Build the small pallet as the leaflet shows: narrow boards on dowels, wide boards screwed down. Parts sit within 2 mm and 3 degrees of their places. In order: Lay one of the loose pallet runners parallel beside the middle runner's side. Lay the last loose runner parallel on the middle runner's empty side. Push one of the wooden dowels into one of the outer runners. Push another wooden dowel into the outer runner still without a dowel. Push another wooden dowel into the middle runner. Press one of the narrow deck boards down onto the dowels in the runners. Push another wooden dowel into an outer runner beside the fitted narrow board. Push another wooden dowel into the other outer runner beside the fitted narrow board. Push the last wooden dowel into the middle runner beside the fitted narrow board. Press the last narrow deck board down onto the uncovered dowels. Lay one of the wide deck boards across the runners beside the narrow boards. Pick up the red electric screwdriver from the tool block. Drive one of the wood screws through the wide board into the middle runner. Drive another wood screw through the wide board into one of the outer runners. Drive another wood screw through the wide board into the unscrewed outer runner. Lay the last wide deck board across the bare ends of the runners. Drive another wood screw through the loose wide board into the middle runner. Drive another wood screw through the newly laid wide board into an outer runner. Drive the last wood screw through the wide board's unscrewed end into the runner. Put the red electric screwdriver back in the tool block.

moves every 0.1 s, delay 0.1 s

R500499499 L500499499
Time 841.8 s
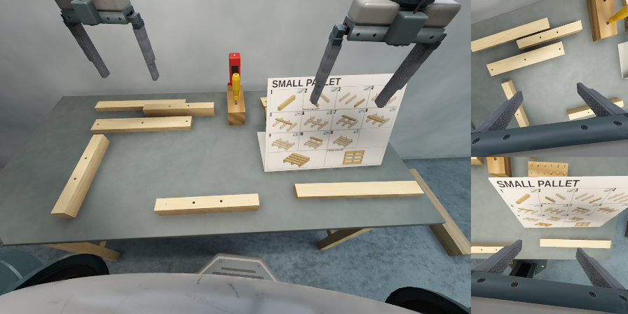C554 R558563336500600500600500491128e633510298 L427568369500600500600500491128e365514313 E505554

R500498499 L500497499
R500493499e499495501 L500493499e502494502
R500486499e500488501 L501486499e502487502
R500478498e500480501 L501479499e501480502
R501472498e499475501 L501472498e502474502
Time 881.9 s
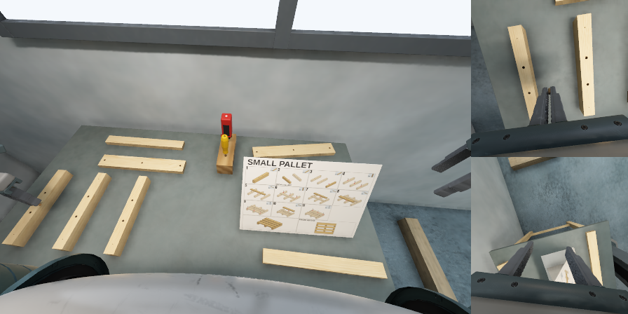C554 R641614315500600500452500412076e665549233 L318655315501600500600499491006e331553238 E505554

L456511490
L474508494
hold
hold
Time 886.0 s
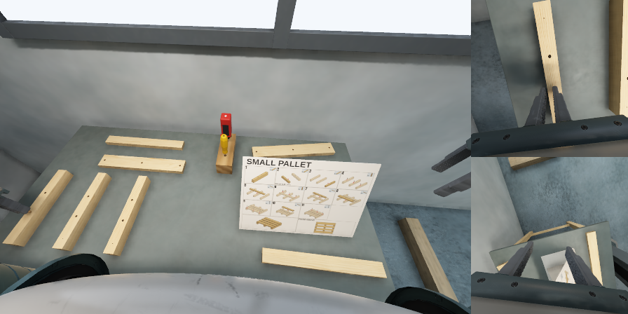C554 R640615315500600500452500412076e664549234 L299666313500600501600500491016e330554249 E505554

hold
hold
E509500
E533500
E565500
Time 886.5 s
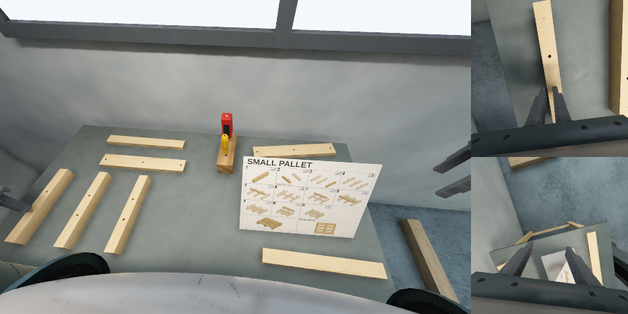C554 R642615313500600500450500413076e664549231 L301666317500600500599500489016e330554252 E506554

E593500
L499515499 E604500
E593500
E564500
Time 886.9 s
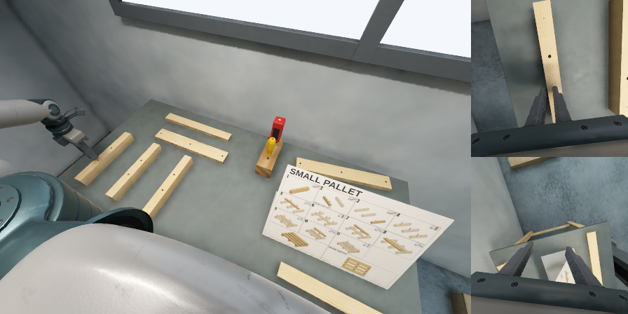C554 R660615254500600501422500438076e651549171 L345666383500600500589500454016e348554313 E528554

hold
hold
hold
hold
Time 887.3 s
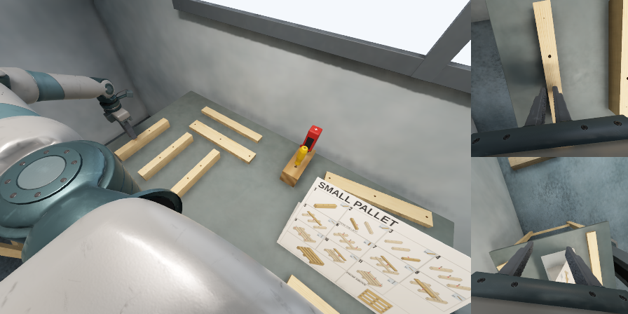C554 R661615227500600501413500451076e638549146 L371666407501600500580500440016e363554336 E537554

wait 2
L503499498
L509484496
L528478489
L546477483
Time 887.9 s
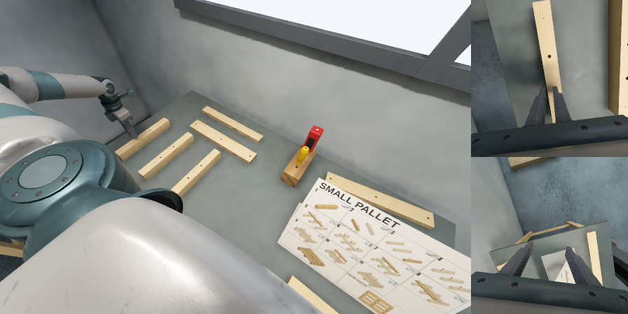C554 R662614227500600500412500452076e639549145 L373665405500600500580500440016e363554334 E537554

L561482476
L568488474
L570492474
L570495474
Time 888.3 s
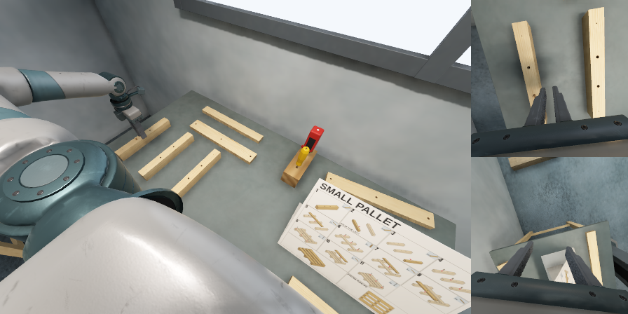C554 R662614226500600500412500452076e639549144 L387660400500600500580501440016e361552330 E537554

L570495474
L571495474
L571494473
L571494473
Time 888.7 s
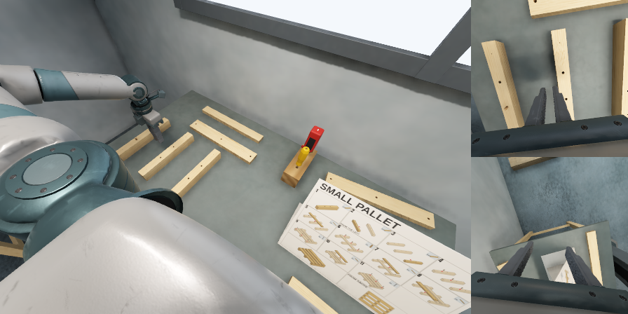C554 R662614226500600500412500452076e639549144 L413658391499600501580501440016e363552334 E537554

L571495473
L571495474
L571495474
L570495474e538503540
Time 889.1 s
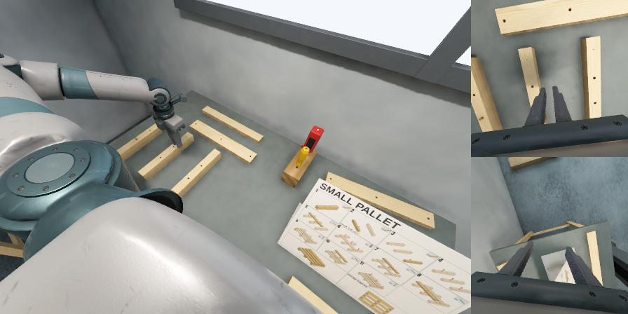C554 R662614226500600500412500452076e639549144 L436656383499600501580501440016e370553343 E537554

L570495473e544501543
L570495474
L570494474
L570494474
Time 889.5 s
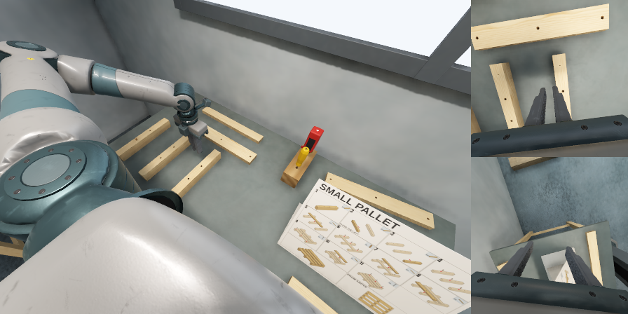C554 R661615226500600500412500452076e638549144 L459655375499600501580501440016e383554356 E537554

L570495473
L570495473e567505537
L571495473e571505534
L571494474e575504530
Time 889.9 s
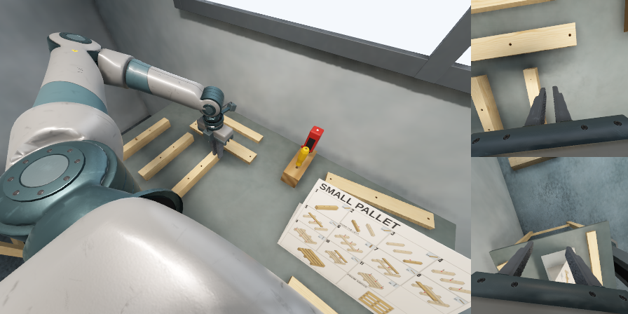C554 R661614226500600500412500452076e638549144 L482653367499600501580501440016e403556369 E537554

L571494474e577504526
L571494474e579504521
L570495474e580505516
L570494474e580504511
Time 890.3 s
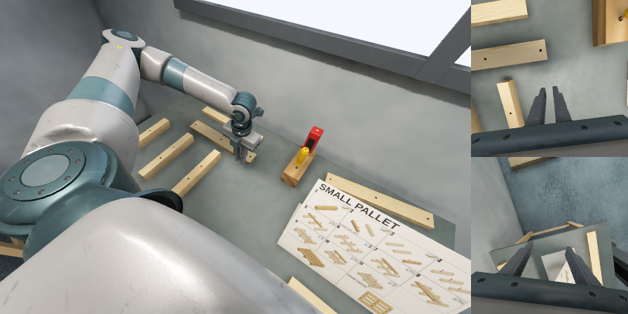C554 R661615226500600500412500452076e638549144 L505652358499600500580501440016e427557378 E537554

L570495473e580504506
L570494474e579504501
L569495474e576503497
L570494474e574503493
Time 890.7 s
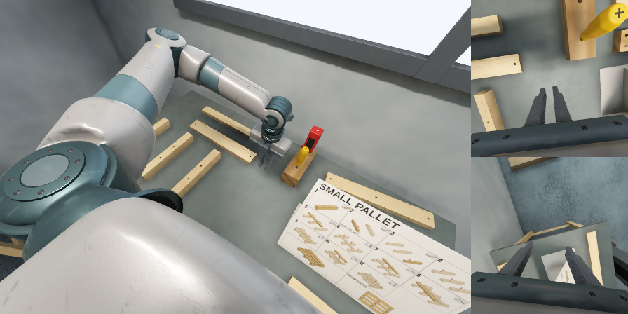C554 R661614226500600500412500452076e638549144 L525650351499600500580501440016e453558381 E537554

L570494474e575502488
L570494474
L570494474
L569495474
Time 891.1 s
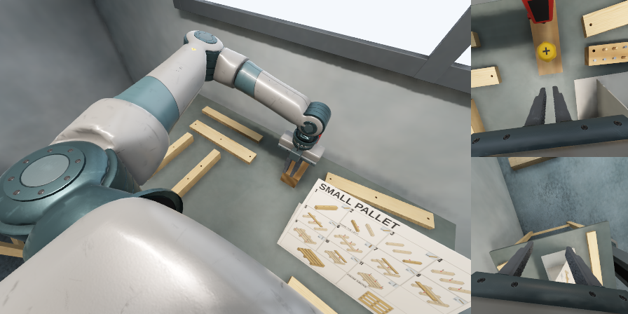C554 R661615226500600500412500452076e638549144 L550649342499600500580501440016e477559378 E537554

L569495474
L569494474e566502469
L570495474e565501465
L570496474
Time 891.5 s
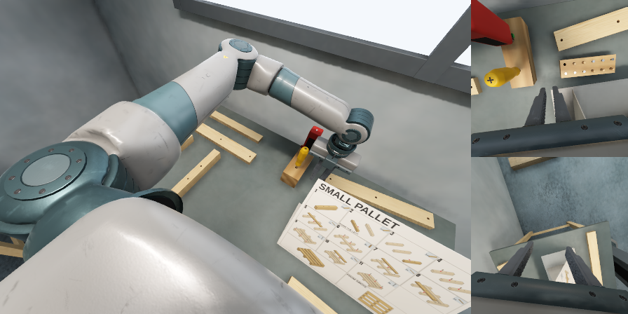C554 R661615226500600500412500452076e637549144 L573648334499600500580501440016e499560370 E537554

L570501476
L564509480
L540526493
L513541506e510526486
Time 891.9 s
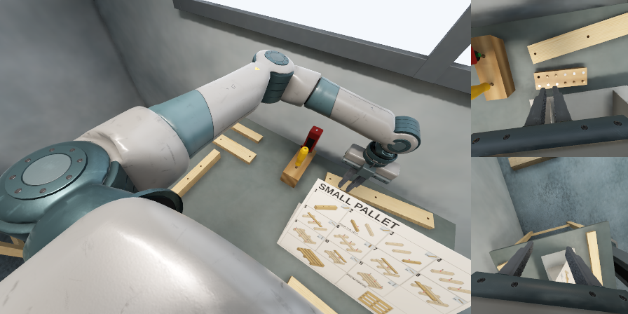C554 R661615226500600500412500452076e637549144 L596648326499600500580501440016e519562357 E537554

L489548517e492528501
L478545520e482524509
L480531515
hold
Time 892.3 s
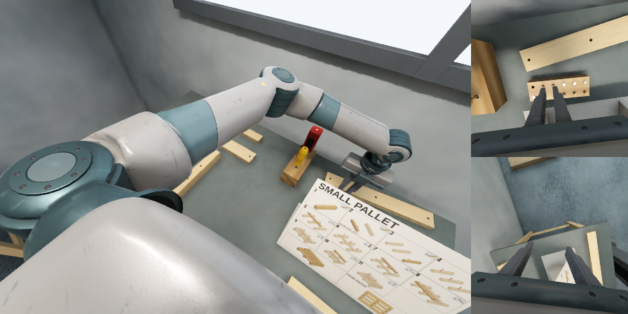C554 R660614226500600500412500452076e637549144 L598659329499600500580501440016e519570355 E537554

hold
hold
hold
hold
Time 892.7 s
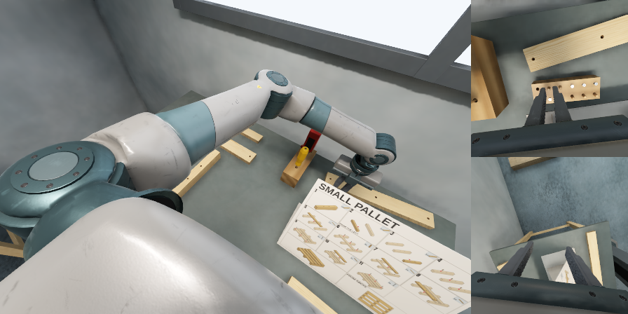C554 R661614226500600500412500452076e637549144 L595665331500600500580500439016e518572356 E537554

hold
hold
L497499501
hold
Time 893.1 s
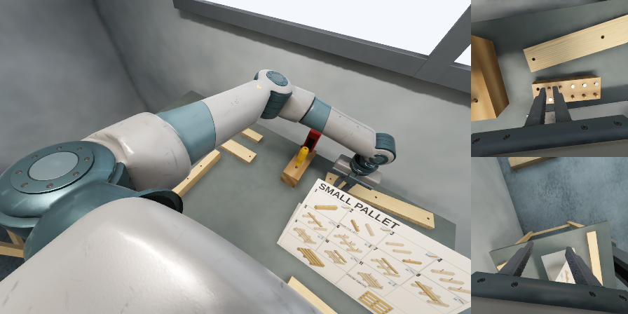C554 R661614226500600500412500452076e637549144 L595666331500600500580500440016e517572356 E537554

hold
L498499501
hold
hold
